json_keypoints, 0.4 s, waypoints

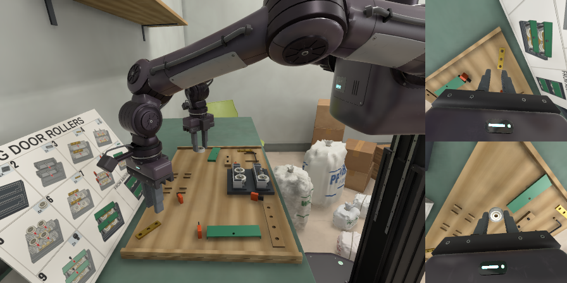R 567 -134 904, 0 0 -100, -70 -71 0, 34. L 635 210 903, 0 0 -100, 81 -59 0, 24. Base. Camera 459 624 1221, 7 -93 -36, -100 -7 -4
{"right": {"points": [566.9, -134.3, 1023.9, 586.1, -115.0, 904.0, 548.5, -153.3, 903.8]}, "left": {"points": [634.7, 209.4, 1023.1, 652.6, 196.9, 903.1, 617.4, 222.8, 903.1]}, "base": [0.0, 0.0, 0.000]}

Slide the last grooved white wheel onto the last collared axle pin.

{"right": {"points": [431.9, -64.0, 1023.9, 447.0, -48.0, 903.9, 416.2, -79.3, 903.9]}, "left": {"points": [634.9, 209.5, 1023.0, 652.7, 197.0, 903.0, 617.5, 222.9, 903.0]}}
